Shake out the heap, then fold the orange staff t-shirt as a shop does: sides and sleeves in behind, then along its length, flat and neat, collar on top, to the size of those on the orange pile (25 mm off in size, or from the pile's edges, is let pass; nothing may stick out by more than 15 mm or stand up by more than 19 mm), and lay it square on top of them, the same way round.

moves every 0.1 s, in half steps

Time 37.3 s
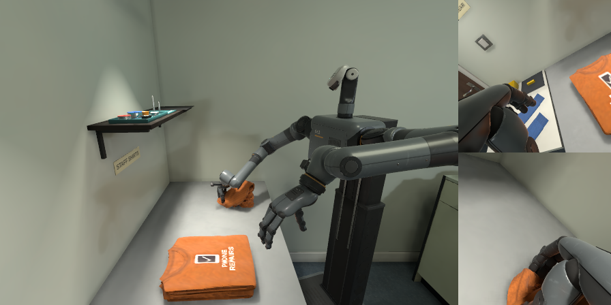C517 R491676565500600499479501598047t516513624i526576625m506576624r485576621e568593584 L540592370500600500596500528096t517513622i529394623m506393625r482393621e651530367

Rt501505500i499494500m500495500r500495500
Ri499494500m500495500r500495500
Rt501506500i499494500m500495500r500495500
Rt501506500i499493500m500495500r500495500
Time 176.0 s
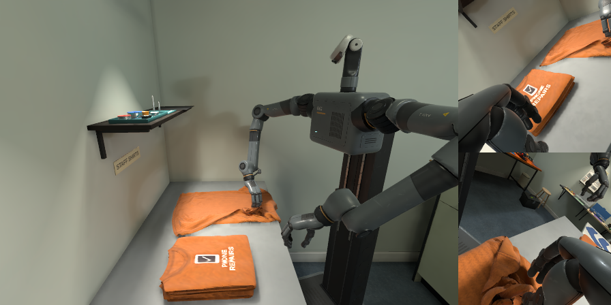C517 R542661525501600497531497405023t517527623i525566625m506566625r486566621e555539586 L563629405492600503593509465028t517476624i526431625m506431625r485431621e645524363

R501472525488510495500
R503474526488510495500
R503478529489508497500
R503482526489508497500
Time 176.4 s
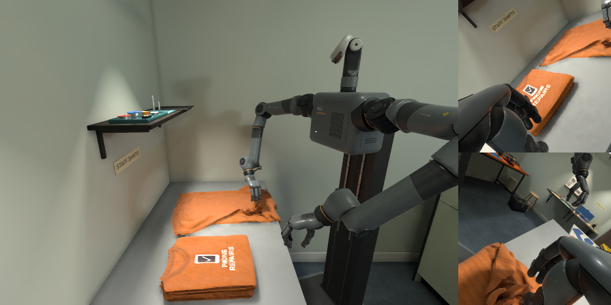C517 R542655531503599488524488404023t517527623i525566625m506566625r486566621e561536593 L563629405492600503593509465028t517476624i526431625m506431625r485431621e645524363

R503486521492506498500
R503490517495504499500
R501494509
hold
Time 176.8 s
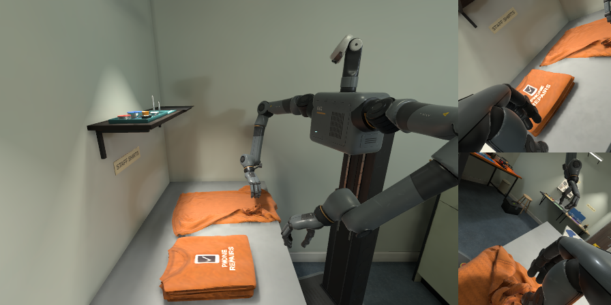C517 R543653534504599483520483403023t517527623i525566625m506566625r486566621e564535596 L563629405492600503593509465028t517476624i526431625m506431625r485431621e645524363

hold
R501502502502508499500t500498500i500503500m500503500r500503500
R504502502502516499500
R507502505503524498500t500498500
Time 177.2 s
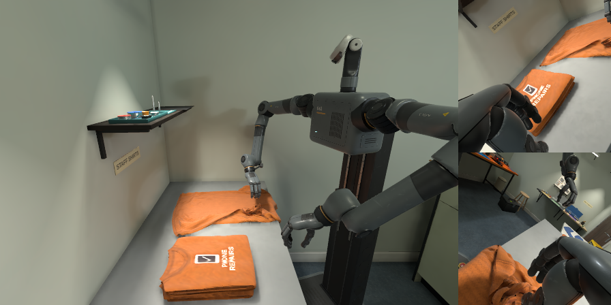C517 R543653534503599484514484402026t517526623i525568625m506568625r486568621e566535598 L562629404492600503593509465028t517476624i526431625m506431625r485431621e645524363

R507502508504530500500
R506502506504532500500
R507504505506532499500
R506504503506532499500
